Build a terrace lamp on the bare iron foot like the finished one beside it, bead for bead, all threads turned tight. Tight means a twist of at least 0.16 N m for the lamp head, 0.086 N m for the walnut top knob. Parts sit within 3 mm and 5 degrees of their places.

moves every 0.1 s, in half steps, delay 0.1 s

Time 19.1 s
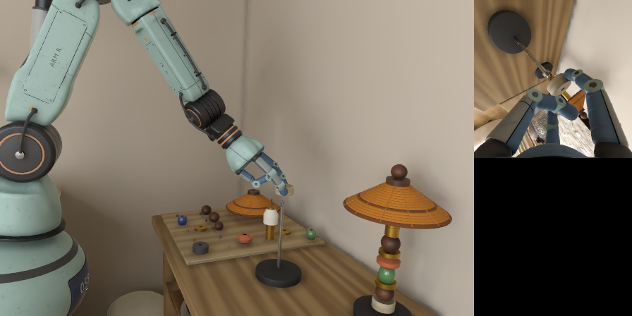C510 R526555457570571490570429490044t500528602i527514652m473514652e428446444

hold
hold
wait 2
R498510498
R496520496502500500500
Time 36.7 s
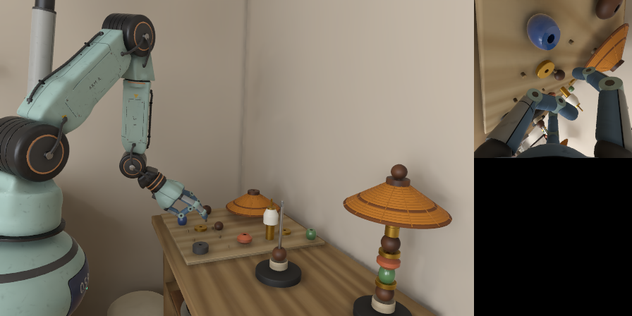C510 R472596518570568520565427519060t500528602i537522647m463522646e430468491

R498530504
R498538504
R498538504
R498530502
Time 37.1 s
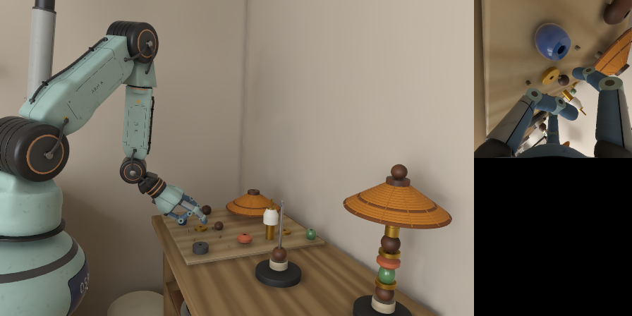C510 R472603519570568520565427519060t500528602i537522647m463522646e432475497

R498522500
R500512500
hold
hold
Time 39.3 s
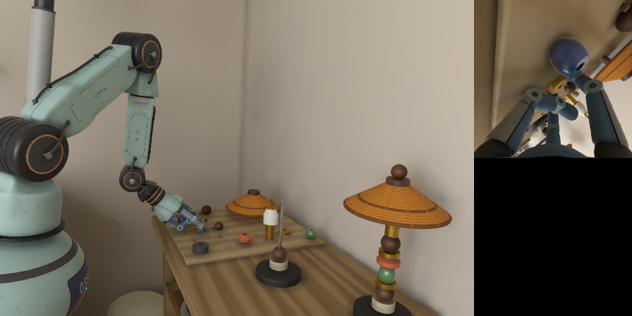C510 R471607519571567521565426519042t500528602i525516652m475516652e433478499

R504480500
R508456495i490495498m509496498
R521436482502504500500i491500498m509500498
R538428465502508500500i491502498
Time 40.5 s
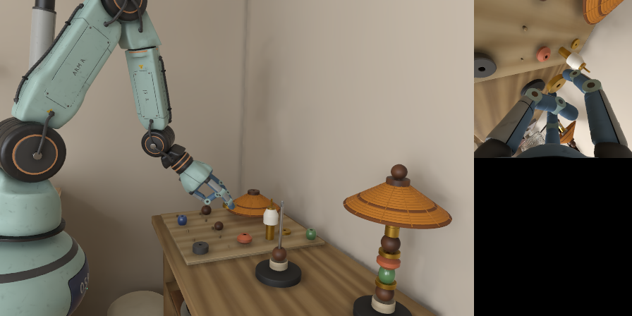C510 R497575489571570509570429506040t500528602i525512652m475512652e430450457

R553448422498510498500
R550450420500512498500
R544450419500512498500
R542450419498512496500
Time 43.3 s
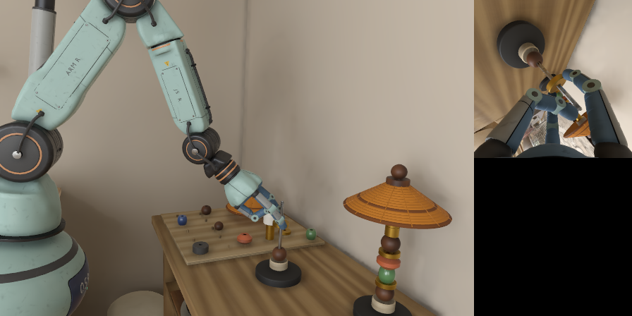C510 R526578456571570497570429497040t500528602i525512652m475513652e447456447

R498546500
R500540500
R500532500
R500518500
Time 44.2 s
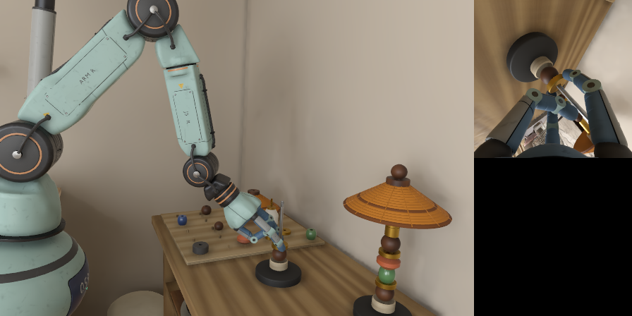C510 R526589456571570497570429497040t500528602i526512652m475513652e454463450

Ri505504499m495504499
Ri505504498m494503498
Ri505504498m495503498
R500502500i505504498m495503498
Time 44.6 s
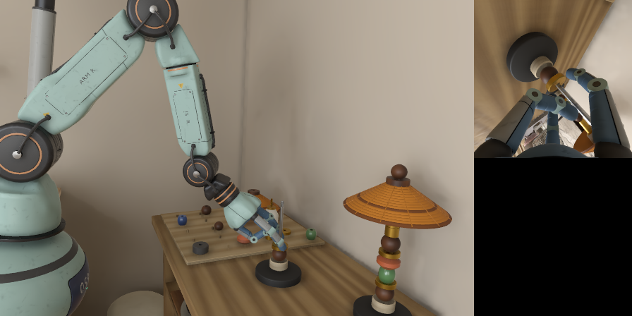C510 R526589456571570497570429497048t500528602i530516651m470517651e454463450

Ri502502498m498502498
Ri500501498m500501498
Ri498500498m501500498
hold
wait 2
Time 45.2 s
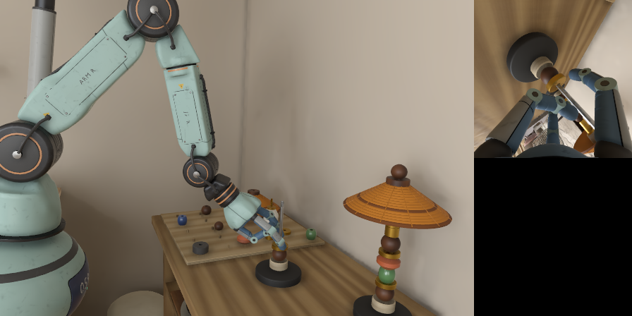C510 R526589456571570497570429497052t500528602i532519647m467519647e455463450

R496474500
R492444501
R490418501
R494400500
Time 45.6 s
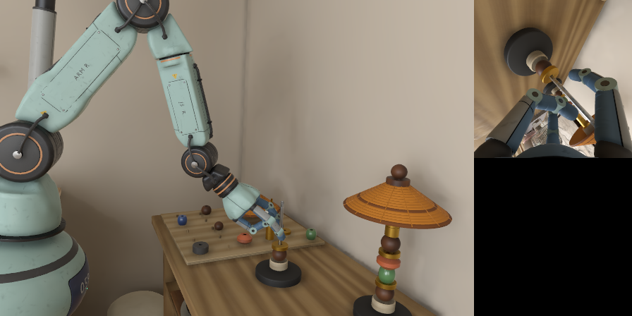C510 R525581456571570497570429497052t500528602i532519647m467519647e450459448

R500398504
R511414509500502500500
R531448520500506500500
R552486532500512500500
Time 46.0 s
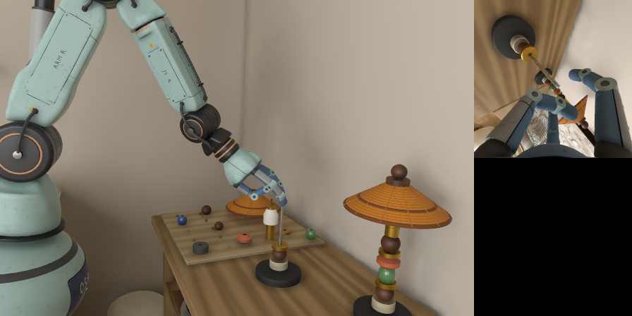C510 R527560458571570496570428495052t500528602i532519647m467519647e432448444

R567516543500516502500
R574528553500520500500
R575534561498522500500
R573540569498522500500
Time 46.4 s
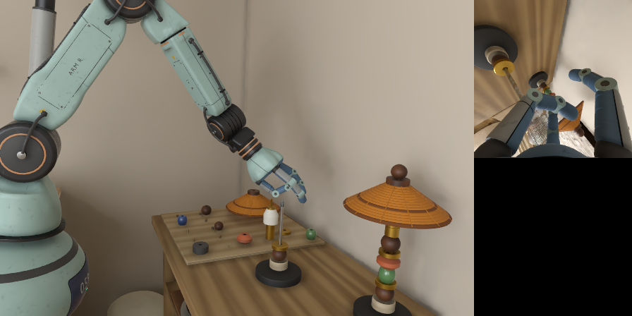C510 R543565469569571486569429486052t500528602i532519647m467519647e446457454

R568544575500522500500
R562546578500522498500
R552546577500522498500
R544548579500520498500
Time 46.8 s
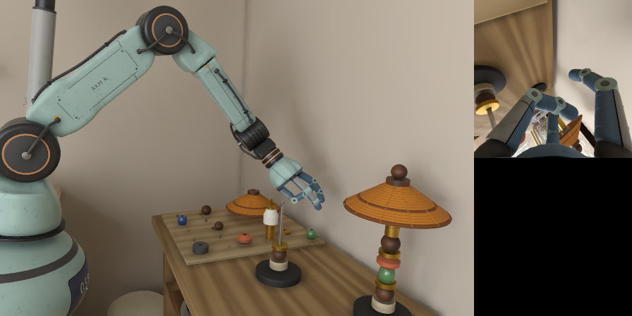C510 R556575486566571474566429474052t500528602i532519647m467519647e458474468

R534550578500518500500
R522550577500518500500
R508554578500520498500
R493556577500520498500
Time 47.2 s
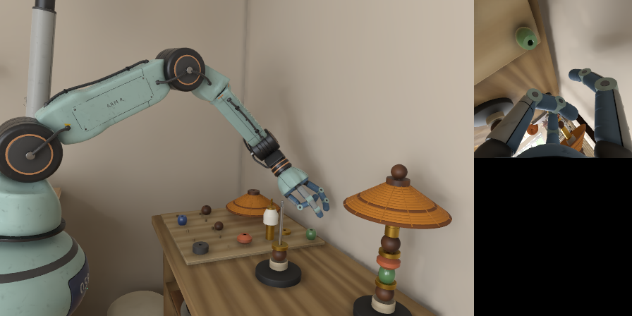C510 R561585501561571466562430466052t500528602i532519647m467519647e464489478

R482546559500514498500
R479532538500510498500
R485516517
R496504506500502500500
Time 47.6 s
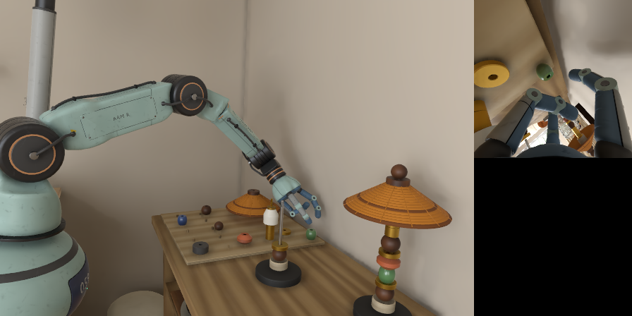C510 R557594512558570459558429459052t500528602i532519647m467519647e464505489

R500500500
hold
hold
hold
hold
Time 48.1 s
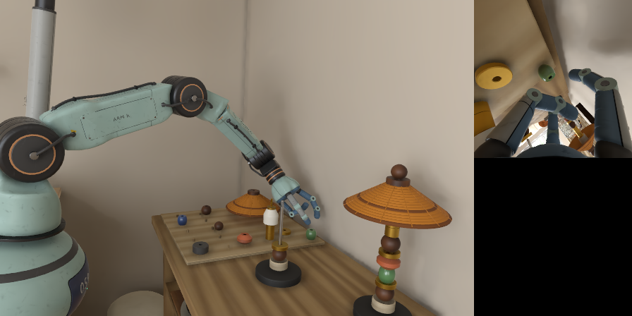C510 R556594512558571459558429459052t500528602i532519647m467519647e464505489

hold
R500524498
R502548496
R502550496
R500536496
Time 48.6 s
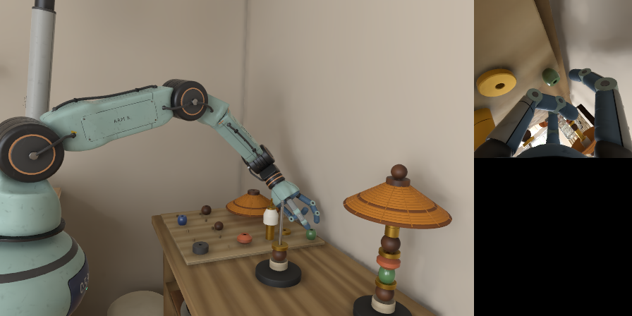C510 R557600511558571459558429459052t500528602i532519647m467519647e465510490

R500520498
hold
R500500500
hold
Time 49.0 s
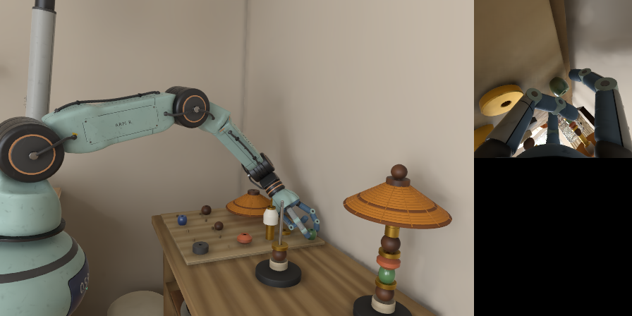C510 R557604511558571459558429459052t500528602i532519647m467519647e466512490

Ri493496500m507496500
Ri496497501m504498501
Ri496497501m504498501
Ri496497501m504498501
Ri496497501m504498501
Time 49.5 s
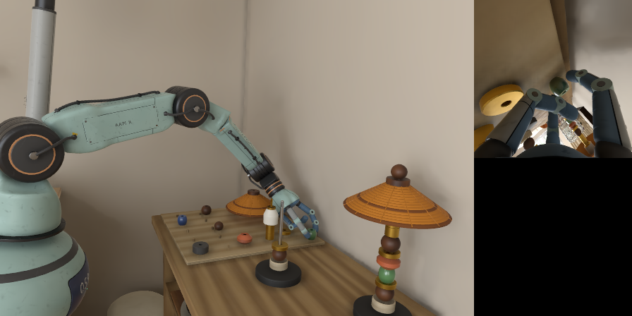C510 R557604511558571459558429459046t500528602i528516648m472516648e466512490

Ri496498501m504497501
Ri496498501m504497501
Ri496498501m504497501
Ri496498501m504498501
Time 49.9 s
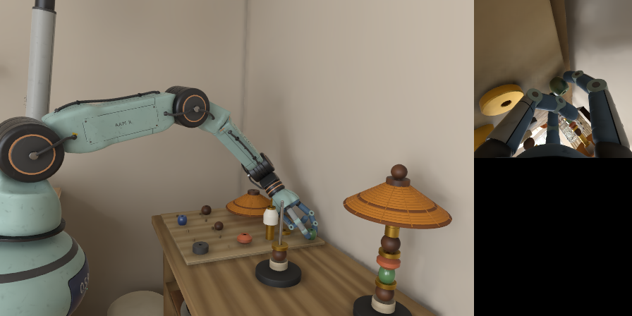C510 R557604511558571459558429459039t500528602i523513649m476513649e466512490

Ri495497500m505497500
Ri495497500m505498500
Ri495497500m505498500
Ri494497499m506499500
R500498500i493497499m507499499
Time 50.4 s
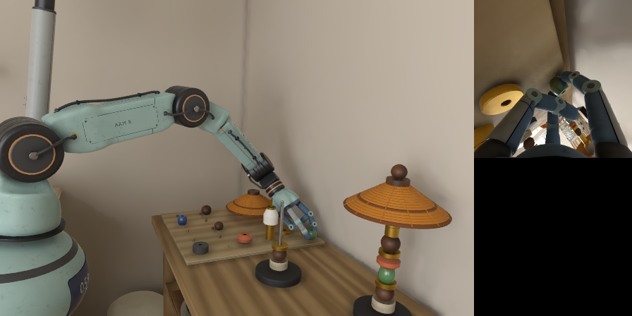C510 R557604511558570459558429459036t500528602i521512651m478512651e466511490

R500480498m507499499
R502458496i494498499
R505432482500494500500
R506418466500490500500
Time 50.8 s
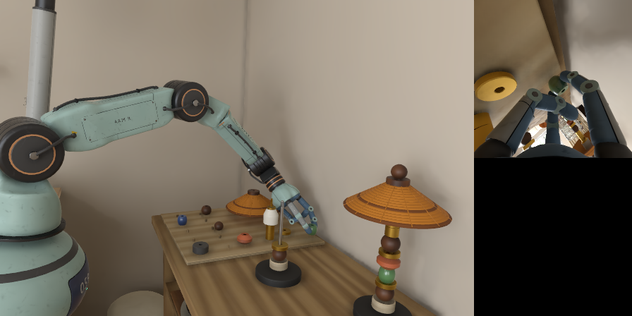C510 R557595509559570460558429461035t500528602i521510652m478512652e465504487

R498422450502486500500
R488432439500484500500
R477438433500482500500
R469438432500482502500
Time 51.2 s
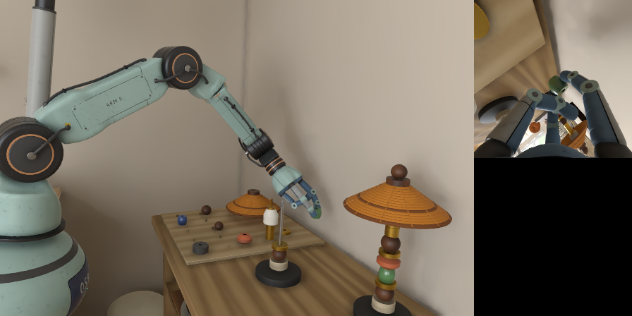C510 R555579497564570468562429468035t500528602i521510652m478512652e460482476

R463438428500480502500
R459436427500480500500
R453434425500480500500
R449438425500480502500
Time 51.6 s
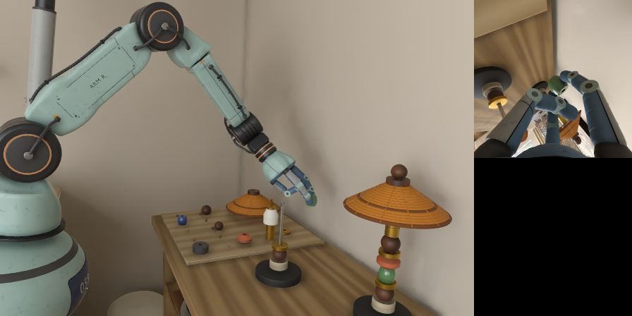C510 R546565482568570478567429478035t500528602i521510652m478512652e449462462

R441444430500480502500
R435448434498480500500
R435462432498484500500
R441476430500490502500
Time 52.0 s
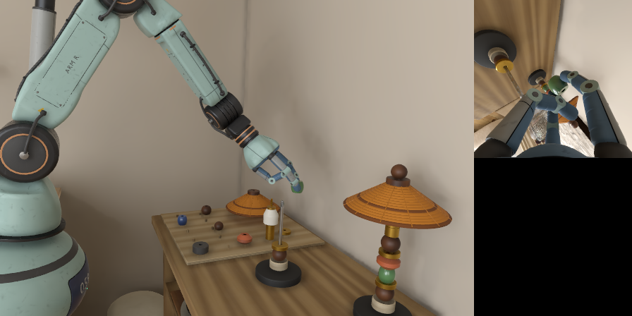C510 R533554467570570488569429489035t500528602i521510652m478512652e433449448

R456490441
R473500456
R488504477
hold
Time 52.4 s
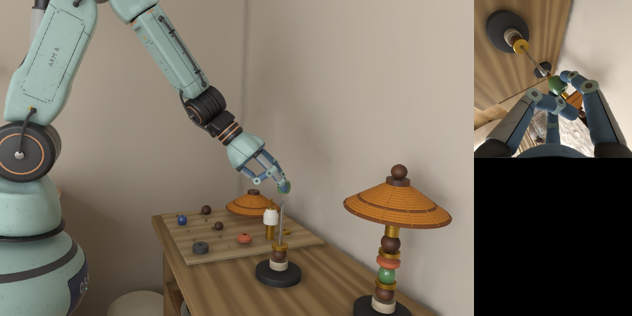C510 R526553457570571490570429490035t500528602i521510652m478512652e426445443

R500500500
R500500500
hold
hold
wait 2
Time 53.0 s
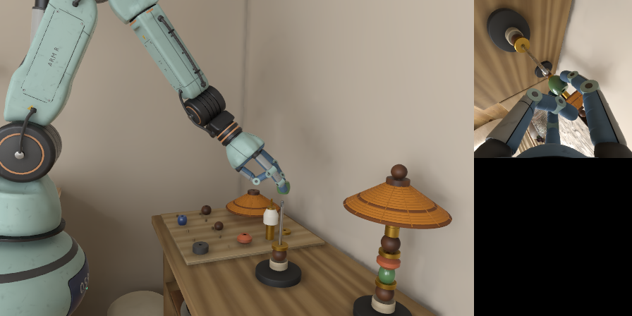C510 R526553457570571490570429490035t500528602i521510652m478512652e427445443

hold
R500508498502500498500
R500516498506500498500
R500520500
R498520500
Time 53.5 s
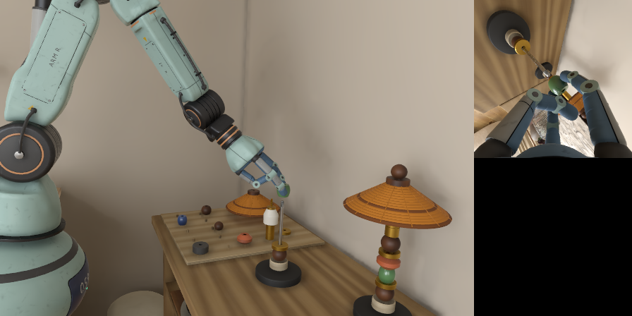C510 R526556457571570491569429488035t500528602i521510652m478512652e428446443

R498520500
R500520500
R500530500
R500544500
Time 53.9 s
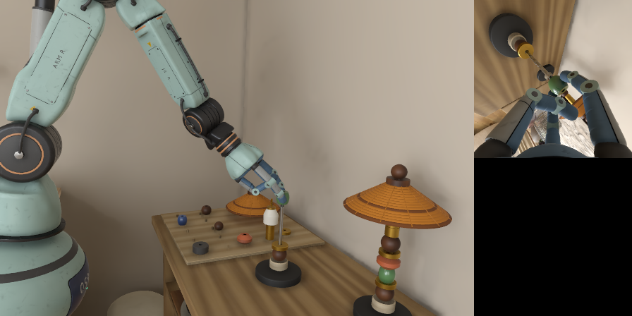C510 R526560457571570491569429488035t500528602i521510652m478512652e431447444

R500558500
R500568500
R498574500502500500500
R498570500
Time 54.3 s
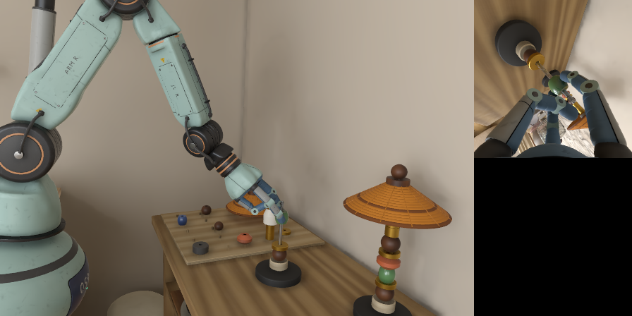C510 R526576457570570492569429487035t500528602i521510652m478512652e444455448

R500554500
R500538500
R498520500
hold
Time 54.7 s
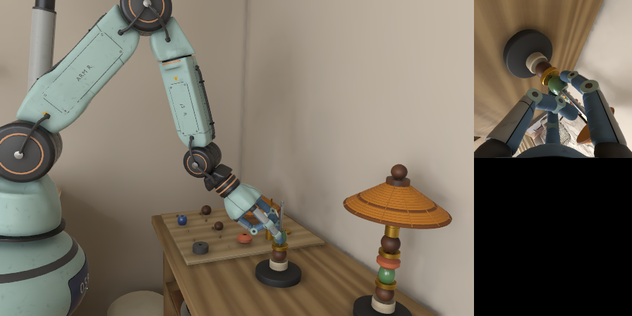C510 R526585457570571492569429487035t500528602i521510652m478512652e450460451

R500500500
hold
Ri507504500m493504500
Ri504503499m496503499
Ri504503499m496503499
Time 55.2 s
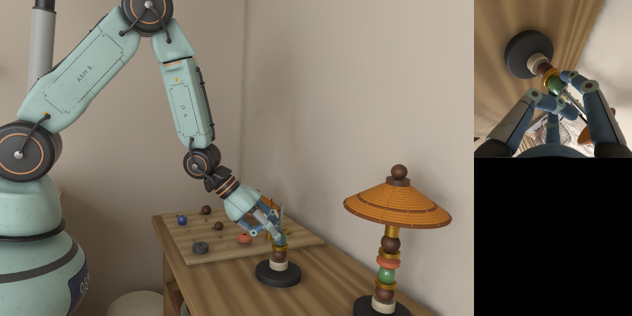C510 R526585457570570492569429487038t500528602i523511651m476513652e451460451

Ri504503499m496503499
Ri504504499m496502499
Rm496502499
Ri504503499m496502499
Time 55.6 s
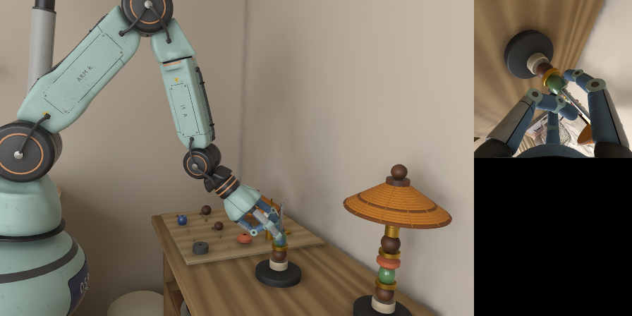C510 R526585457571570492569429487045t500528602i528515650m472516650e451460451

Ri504503498m496503498
Ri504503498m496503498
Ri504503498m496502498
Ri504503498m496502498
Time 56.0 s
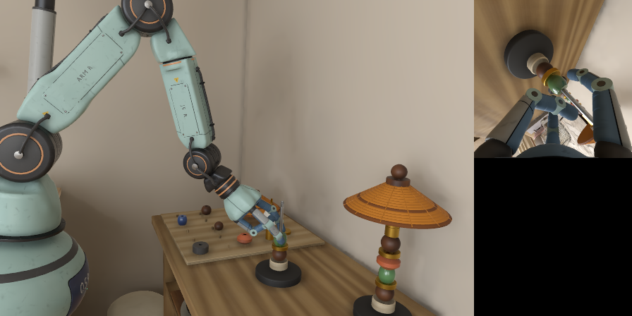C510 R526585457571570492569429487052t500528602i532518648m468519648e451460451

Ri505503499m495502499
hold
R496498500
R482488503
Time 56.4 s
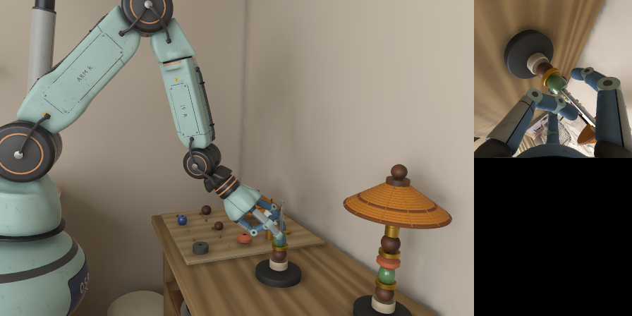C510 R526585457570570492569429487059t500528602i536521647m463521647e451460451

R462476507
R441468512
R431468521500498500500
R447490542498486500500
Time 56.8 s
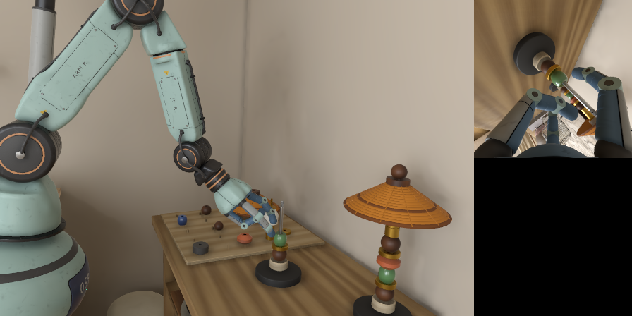C510 R516580459571570492569429487059t500528602i537521647m463521647e441454451

R470518562498474500500
R487534573498468502500
R493536573498466502500
R491538573500466500500
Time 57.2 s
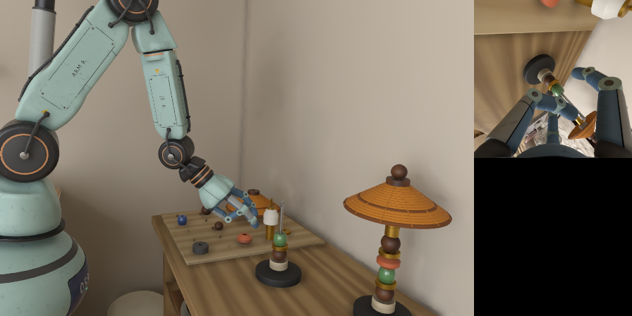C510 R510582471571570502570429500060t500528602i537521647m462521647e443455455

R489538573500466500500
R489536571500468500500
R489532565500470500500
R492526551500476500500
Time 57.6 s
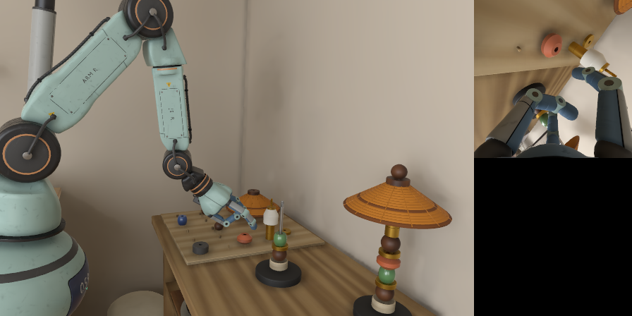C510 R507592489568571521568429520060t500528602i537521647m462521647e449463464

R492518535500482500500
R495508518500490500500
R498502504
hold
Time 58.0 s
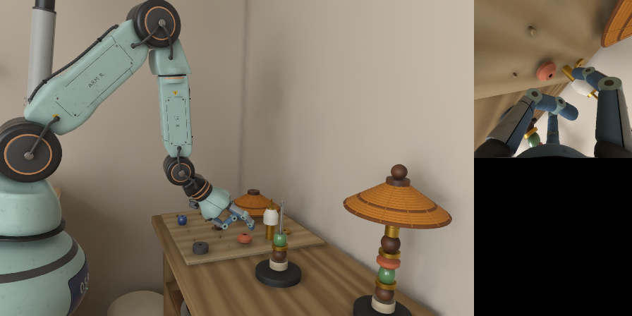C510 R506595496565571527565429527060t500528602i537521647m462521647e451466466

hold
hold
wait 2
R500516500
R500530500
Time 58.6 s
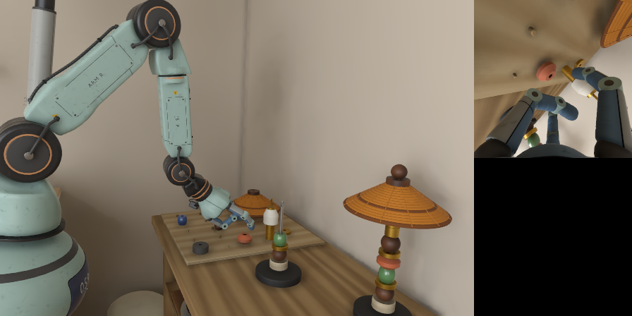C510 R505595495565571528565429527060t500528602i537521647m462521647e451466465

R500538500
R498538500
R498532500
R500522500
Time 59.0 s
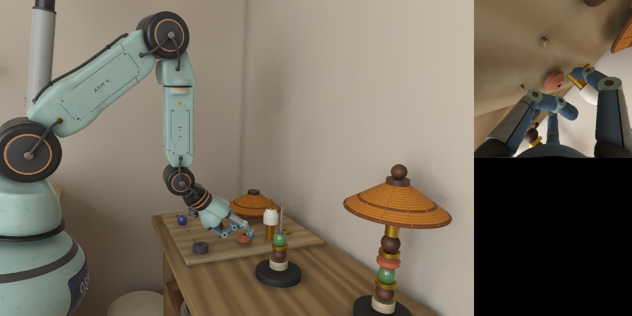C510 R505602496565571528565429527060t500528602i537521647m462521647e456472469

R500512500
R500504498
hold
hold
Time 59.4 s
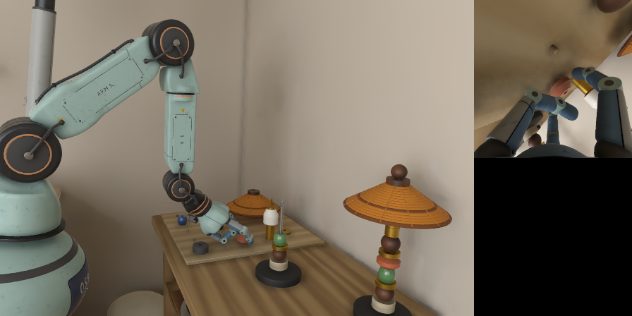C510 R505605495565571528565429527060t500528602i537521647m462521647e458475470

Ri493496500m508496500
Ri496498502m504498502
Ri496498502m504498502
Ri496498502m504498502
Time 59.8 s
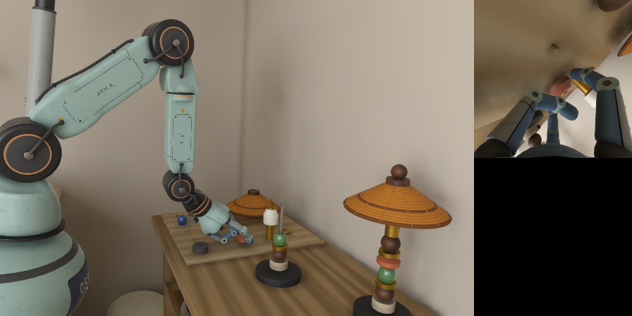C510 R505605495565571528565429527054t500528602i533519648m467519648e458475470

hold
Ri496497501m504498501
Ri496497501m504498501
Ri496497501m504498501
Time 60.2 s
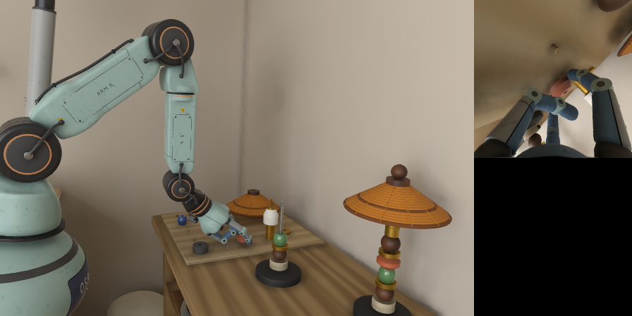C510 R505605495565571528565429527048t500528602i530517650m470517650e458475470

Ri496498501m505497501
Ri495498501
Rm505498501
Ri494499500m506497500
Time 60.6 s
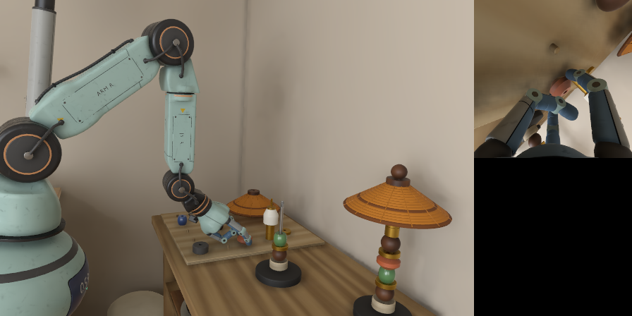C510 R505605495565571528565429527046t500528602i528516651m472516651e458475470

R500498500i493498500
R500482500
R502460498m506498499
R505436488498504498500
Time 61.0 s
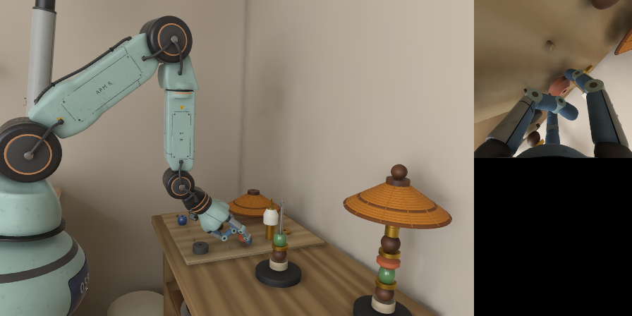C510 R506601495565571528565429527044t500528602i528515653m472514652e455471468

R510422471496510496500
R515420455492518495500
R518426443490524495500
R520426438490528497500
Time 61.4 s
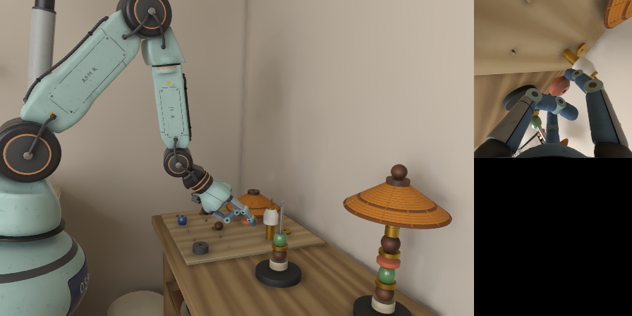C510 R508586488569570518565428524044t500528602i528515653m472514652e447461462

R520426438492530501500
R518430439498532502500
R518428437502534502500
R515428435506534502500
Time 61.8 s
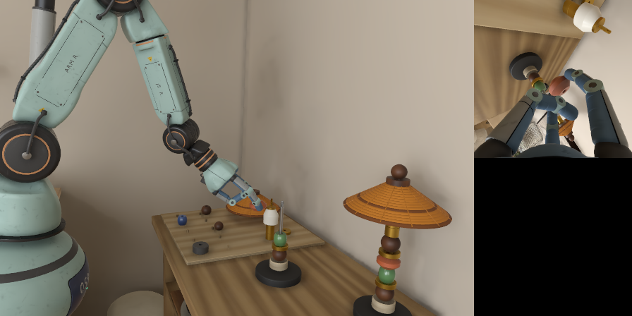C510 R513568471571570498570429508044t500528602i528515653m472514652e431448450

R518432437510530501500
R532440442510524499500
R547454451506518498500
R548478471
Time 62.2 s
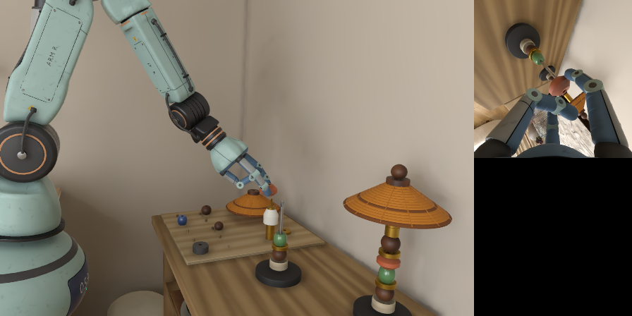C510 R518556460570571491570429492044t500528602i528515653m472514652e424444444

R541494487
R524500496500500500500
R508500499
hold
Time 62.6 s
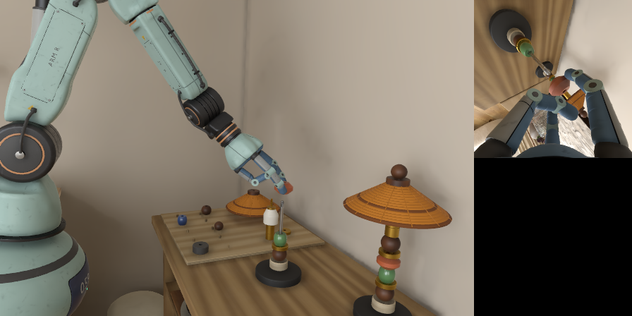C510 R525554457570571490570430490044t500528602i528515653m472514652e426445443

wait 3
R500500500
hold
hold
R498512500502500500500
